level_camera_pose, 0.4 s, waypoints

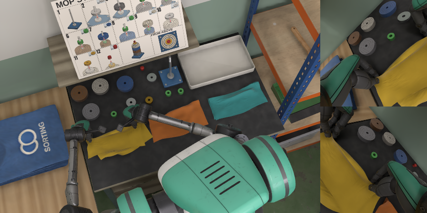R -183 1685 670, 6 98 -19, -59 19 78, 0, tips 13 38 125, 16 54 126, 3 51 126, -12 47 122, -27 49 109. L -367 1684 613, 7 98 -19, 17 -20 -96, 0, tips 14 -37 126, 20 -50 125, 4 -49 125, -13 -47 122, -28 -49 109. Base. Camera 1709, -4 91 41, 100 4 0
R454921417506598481441519578000t500500500i500500500m500500500r500500500l500500500 L408921403507598481517480404000t500500500i500500500m500500500r500500500l500500500 B500500500

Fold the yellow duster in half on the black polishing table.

R453921418507598480441520578000t504524490i503483493m501493497r500499500 L407921405t503474490i500513495m500504498r500499500
